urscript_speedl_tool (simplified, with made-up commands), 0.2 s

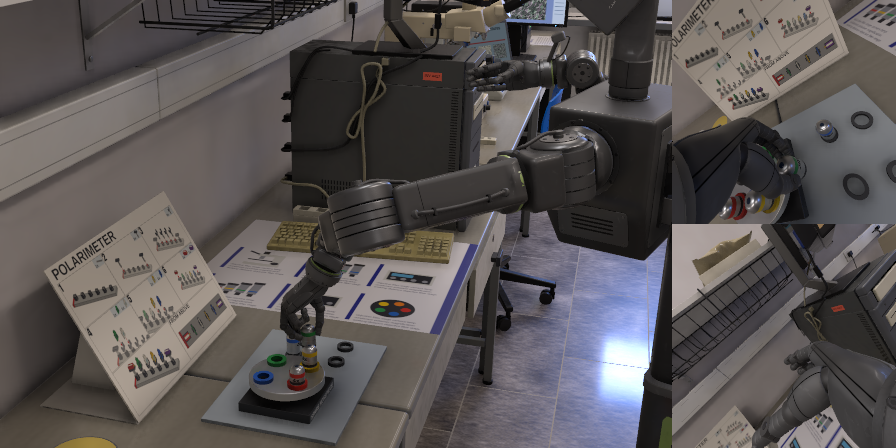R 311 400 1892, -89 15 -42, -42 6 91, 81, tips 13 -10 103, 18 89 104, 3 90 105, -11 90 102, -24 88 86. L -51 773 1464, 19 98 1, 98 -19 -1, 20, tips 13 -22 104, 20 -54 106, 5 -55 105, -8 -35 48, -18 -34 43. Base. Camera 871, 0 36 93, 100 0 0

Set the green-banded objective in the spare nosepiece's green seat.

right: speedl(in_tool([0.000, 0.000, 0.000, 0.00, 0.00, 0.00]), a=5)
right: rq_move(0)
right: set_thumb([0.000, 0.000, 0.000])
right: set_index([0.000, 0.000, 0.000])
right: set_middle([0.000, 0.000, 0.000])
right: set_ring([0.000, 0.000, 0.000])
right: set_little([0.000, 0.000, 0.000])
left: speedl(in_tool([-0.035, -0.058, -0.037, -0.01, 0.35, -1.84]), a=5)
left: rq_move(239)
left: set_thumb([0.000, 0.000, 0.000])
left: set_index([0.000, 0.000, 0.000])
left: set_middle([0.000, 0.000, 0.000])
left: set_ring([0.000, 0.000, 0.000])
left: set_little([0.000, 0.000, 0.000])
set_base([0.000, 0.000, 0.00])
